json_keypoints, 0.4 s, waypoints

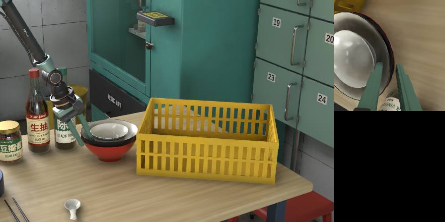R 344 19 79, 40 2 -92, -92 -5 -40, 23. Camera -228 -1397 782, 48 79 -37, 86 -51 2
{"arm": {"points": [296.8, 16.8, 189.4, 364.1, 20.6, 87.8, 324.7, 18.4, 70.7]}}

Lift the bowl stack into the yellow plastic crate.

{"arm": {"points": [299.5, 17.7, 179.6, 370.0, 21.1, 80.2, 331.1, 18.9, 61.9]}}
